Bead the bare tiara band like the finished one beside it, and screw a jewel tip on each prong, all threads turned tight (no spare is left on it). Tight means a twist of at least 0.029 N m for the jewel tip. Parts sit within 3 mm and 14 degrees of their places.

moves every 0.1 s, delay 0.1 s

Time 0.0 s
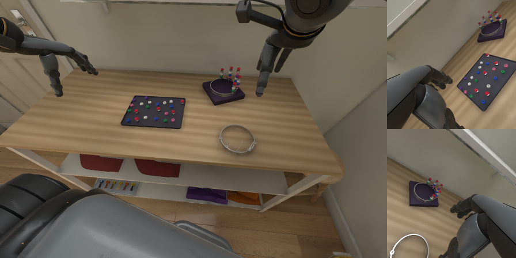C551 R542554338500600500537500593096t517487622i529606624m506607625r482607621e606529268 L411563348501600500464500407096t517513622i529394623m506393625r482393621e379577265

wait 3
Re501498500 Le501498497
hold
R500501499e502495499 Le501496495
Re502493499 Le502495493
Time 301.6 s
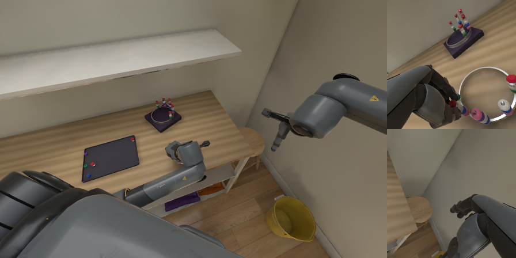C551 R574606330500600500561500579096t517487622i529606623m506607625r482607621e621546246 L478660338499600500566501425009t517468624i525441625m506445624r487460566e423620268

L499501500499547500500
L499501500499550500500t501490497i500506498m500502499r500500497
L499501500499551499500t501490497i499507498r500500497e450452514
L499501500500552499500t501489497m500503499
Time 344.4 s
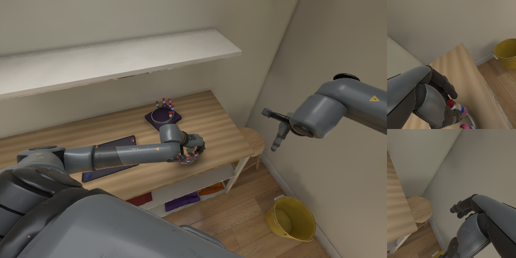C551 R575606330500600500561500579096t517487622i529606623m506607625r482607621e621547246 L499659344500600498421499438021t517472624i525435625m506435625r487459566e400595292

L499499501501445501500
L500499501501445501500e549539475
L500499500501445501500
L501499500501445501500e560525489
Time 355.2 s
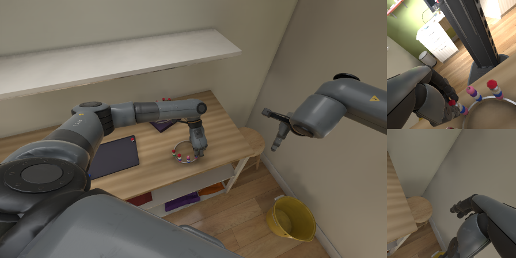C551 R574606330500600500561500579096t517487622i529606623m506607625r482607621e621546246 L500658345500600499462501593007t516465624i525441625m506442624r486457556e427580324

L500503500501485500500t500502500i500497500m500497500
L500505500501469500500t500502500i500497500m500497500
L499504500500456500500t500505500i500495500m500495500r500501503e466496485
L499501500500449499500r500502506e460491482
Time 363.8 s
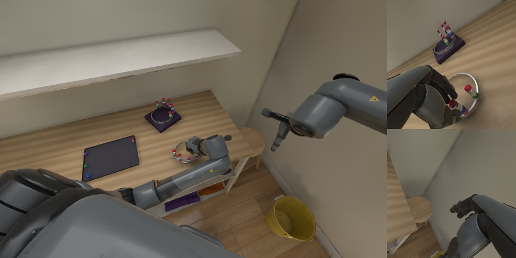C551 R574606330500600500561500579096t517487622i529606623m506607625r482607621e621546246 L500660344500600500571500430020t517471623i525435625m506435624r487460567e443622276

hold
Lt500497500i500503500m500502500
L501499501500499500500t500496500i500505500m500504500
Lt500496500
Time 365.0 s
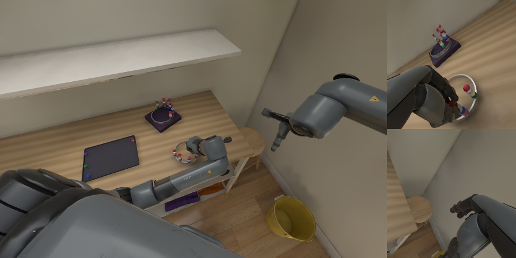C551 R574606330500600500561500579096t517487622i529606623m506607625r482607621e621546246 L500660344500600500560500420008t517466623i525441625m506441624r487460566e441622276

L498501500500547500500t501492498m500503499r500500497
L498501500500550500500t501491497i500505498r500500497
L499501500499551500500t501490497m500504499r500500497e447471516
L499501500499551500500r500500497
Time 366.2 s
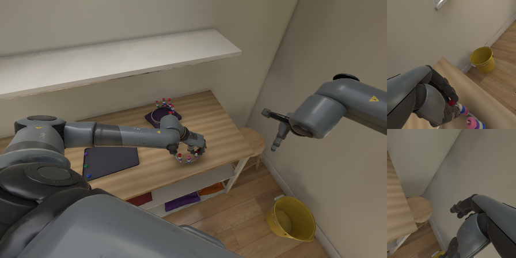C551 R574606330500600500561499579096t517487622i529606623m506607625r482607621e621547246 L500659345500600501400500492006t517464623i525442625m506442624r487458557e401578309

L498503503499542501500
L500502502499546501500
L500502501499549501500
L501502501499551501500
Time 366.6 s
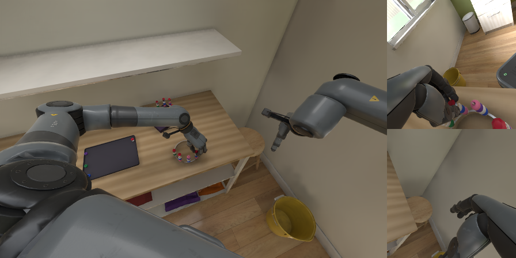C551 R574606330500600500561499579096t517487622i529606623m506607625r482607621e621546246 L500658345500600501416500555006t517464623i525441625m506441624r487458557e411574319

L501502501499546501500
L501501500499537501500
L501501500500523501500
hold
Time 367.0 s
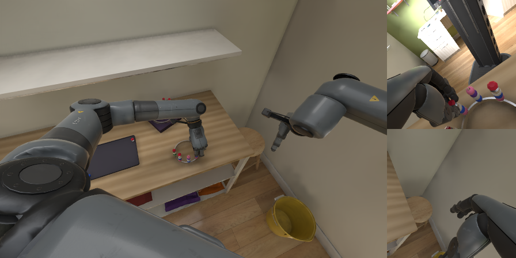C551 R574606330500600500561500579096t517487622i529606623m506607625r482607621e621546246 L500658345500600500464500593006t517464623i524442625m506442624r487458557e426578325

hold
hold
L500501500t500492497m500503499r500499500
Lt500497499i500502499m500501499
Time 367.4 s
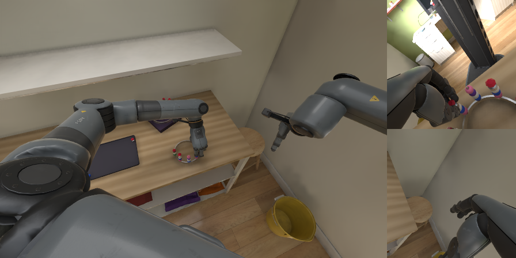C551 R574606330500600500561500579096t517487622i529606623m506607625r482607621e621546246 L501658345500600500467500594006t517464623i524442625m506442624r487458557e428578325

L500500500t500501500i500499500m500499500r500501500
L500500500500498500500r500501500
L500503500500485500500t500501500i500498500m500498500
L500505500500469500500t500502500i500497500m500497500e477498492
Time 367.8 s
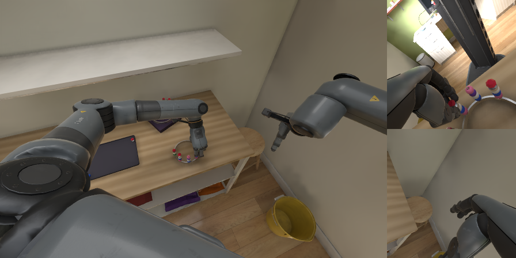C551 R574606330500600500561500579096t517487622i529606623m506607625r482607621e621546246 L501658345500600500463500593009t517466623i525441625m506441624r487458557e428578325

L499504500500455500500t500505500i500495500m500495500e465494487
L499501500500448499500i501494500m500495501r500501505e459492482
L499499499501451499500i500496500m500497501r500502506
L500499499501456499500i500499500r500502506
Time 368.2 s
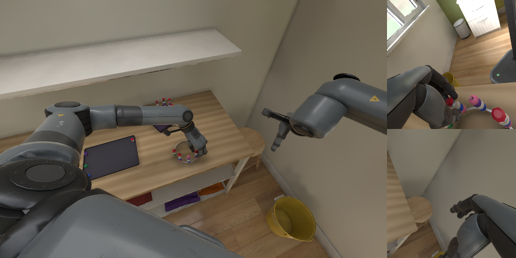C551 R574606330500600500561500579096t517487622i529606623m506607625r482607621e621547245 L500660346499600500413499549019t516470623i525435625m506435624r487459559e414576320

L501499498500459499500r500500505
L502499498500461499500r500500504e478511477
L503498498500462499500
L502499498500461499500r500500502
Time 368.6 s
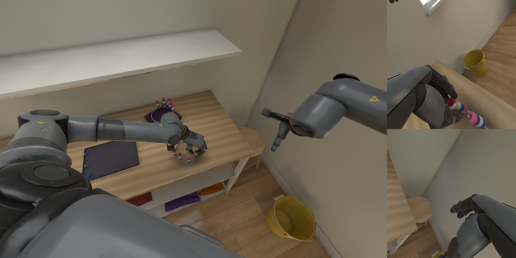C551 R574606330500600500561500579096t517487622i529606623m506607625r482607621e621546246 L500660345499600499401499489020t516471623i525435625m506435625r487460565e403576311

L502499498501457499500
L502499499502453499500
L501498501502449500500
L501498501501445500500
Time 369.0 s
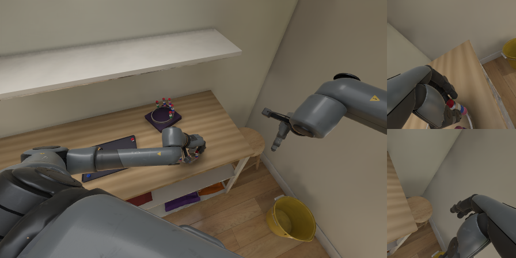C551 R574606330500600500561500579096t517487622i529606623m506607625r482607621e621546246 L500660345500600499428499430020t516471623i525435625m506435625r487460567e401593296

L501498501501442500500
L501499501501442501500e552542475
L501499501501442501500
L502499500501443501500e563525489
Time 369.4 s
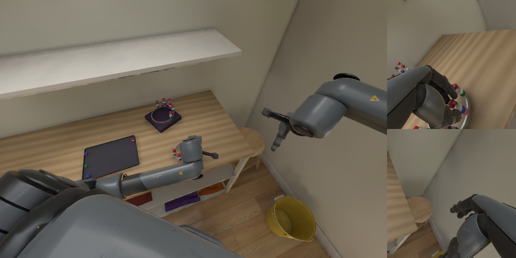C551 R574606330500600500561500579096t517487622i529606623m506607625r482607621e621546246 L500660345501600499506499400020t516471623i525435625m506435625r487460567e417614281

L502499499500449501500
L501498500500458501500
L500499499500474501500
hold
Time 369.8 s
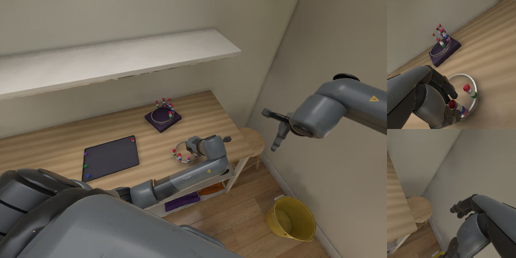C551 R574606330500600500561500579096t517487622i529606623m506607625r482607621e621547246 L500660345500600500569500427020t516471623i525435625m506435625r487460567e441622276

hold
L500500500500500500500
Lt500499500i500502500m500502500
Lt500495500i499506500m500505500
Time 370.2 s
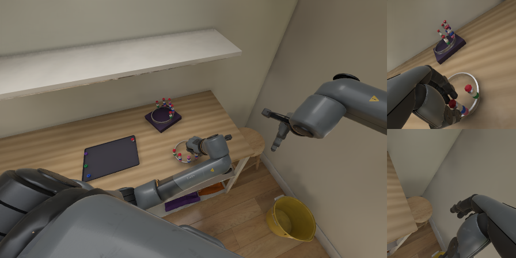C551 R574606330500600500561500579096t517487622i529606623m506607625r482607621e621547246 L500660344500600500572500430020t516471623i525435625m506435625r487460567e445622276

L500499501
Lt500496500i499506500m500505500
L500500501t500496500i499506500m500505500
Lt500501500i500501500m500505500
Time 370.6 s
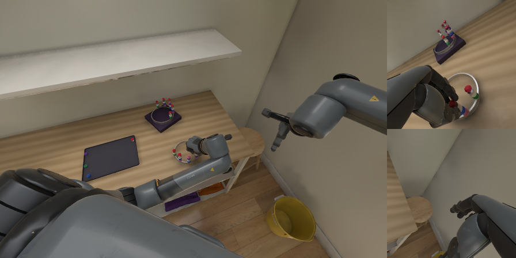C551 R574606330500600500561500579096t517487622i529606623m506607625r482607621e621547246 L500660345500600500571500430011t517467624i525440625m506440625r487460567e445622276

L500500500t501497499i500502499m500501499r500500499
Lt501494498i500503498m500501498r500500497
Lt501495499i500502499m500500499
Lt500494499i500503499m500502499r500500497
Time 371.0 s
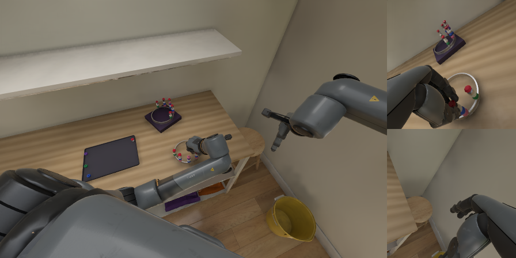C551 R574606330500600500561500579096t517487622i529606623m506607625r482607621e621546246 L500660345500600500571500430009t517466623i525442625m506441624r487460565e445622276

Lt500495499r500500497
L500500499500510500500t500496499
L500501499500524500500r500499498e470496504
L499501499500536500500
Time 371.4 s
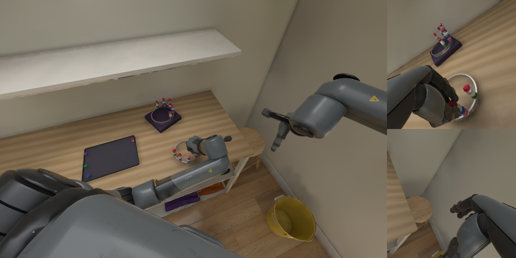C551 R574606330500600500561500579096t517487622i529606623m506607625r482607621e621546246 L500660345500600500563500422008t516466623i525442625m506441624r487460562e442622276

L498501499500543500500
L498501499500547500500t501495499
L499501499500548500500i500503499e448475513
L499501500499548500500r500500499
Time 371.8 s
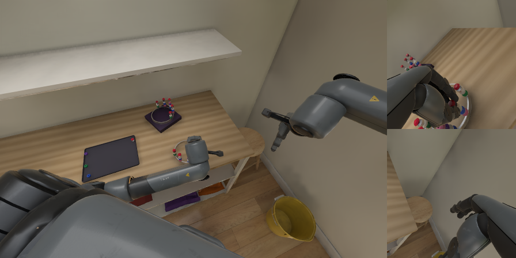C551 R574606330500600500561500579096t517487622i529606623m506607625r482607621e621546246 L500660345499600500502500400007t517465623i524442625m506441624r487459561e423617279

L499501500499548500500
L499501500500548499500
L498501500499547499500
L498501500499542500500
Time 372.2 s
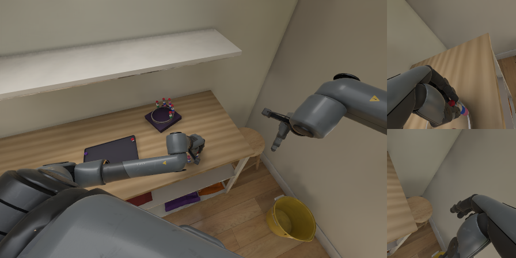C551 R574606330500600500561500579096t517487622i529606623m506607625r482607621e621546246 L500659345499600500434500424007t517465623i524442624m506442624r487459560e404602288

L499501501499534500500
L499501501499521499500
L499501501500508499500e499488509
Lt499495499
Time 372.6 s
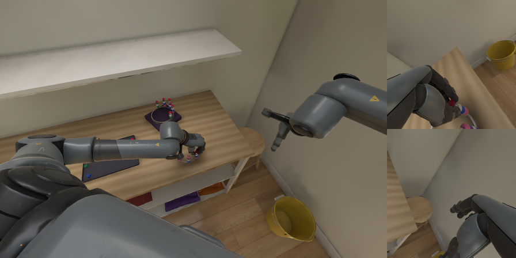C551 R574606330500600500561500579096t517487622i529606623m506607625r482607621e621546246 L500659345500600500409500458007t518465624i524442625m506442624r487459560e399587300

L500501500
Lt499494498i500504499
L500502500t500490497i500506499m500504499
L500503500t500485494i499508497m500507497r500499498
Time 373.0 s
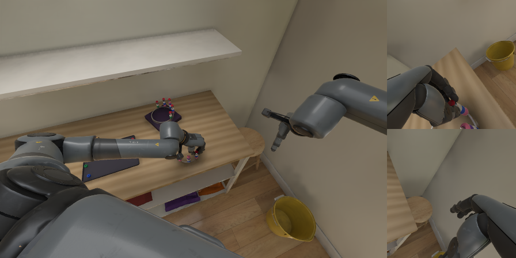C551 R574606330500600500561500579096t517487622i529606623m506607625r482607621e621547246 L500659345500600500409500458006t517465623i524442625m506442624r487459560e399586301

L500504501
L499505501r500499498
L498505501499506501500m500506498r500499498
L498505501499514501500
L498505501500522501500
